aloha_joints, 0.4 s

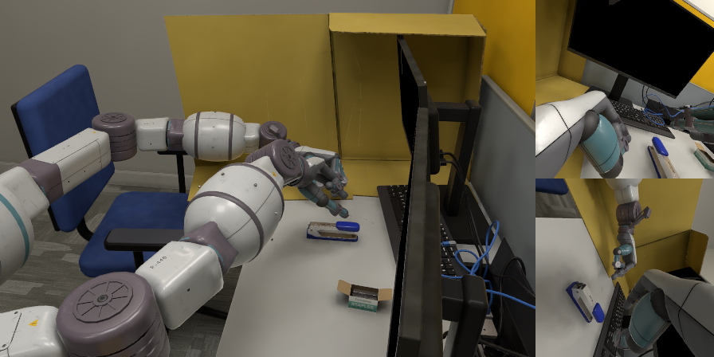R joints 143 -17 -86 63 60 -41 -13, 828 546 119, 72 17 -68, -10 99 14, 29, tips 22 24 153, 22 92 155, 9 55 93. L joints -18 90 59 76 158 -40 -12, 799 693 61, 39 -76 -51, -92 -35 -18, 0, tips 29 -54 100, 26 -59 153, 9 -54 93. Torso joints 110. Camera 866 -420 671, -19 87 -46, 98 22 1
[-0.307, 1.574, 1.032, 1.322, 2.755, -0.706, -0.218, 0.00, 0.029, -0.054, 0.100, 0.026, -0.059, 0.153, 0.009, -0.054, 0.093, 2.497, -0.305, -1.501, 1.094, 1.040, -0.710, -0.223, 0.24, 0.022, 0.024, 0.153, 0.022, 0.092, 0.155, 0.009, 0.055, 0.093, 0.110]

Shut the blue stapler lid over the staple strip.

[-0.307, 1.574, 1.032, 1.323, 2.754, -0.705, -0.218, 0.00, 0.030, -0.055, 0.099, 0.026, -0.061, 0.154, 0.009, -0.054, 0.093, 2.501, -0.303, -1.500, 1.098, 1.043, -0.713, -0.220, 0.24, 0.022, 0.024, 0.153, 0.022, 0.092, 0.155, 0.009, 0.055, 0.093, 0.110]
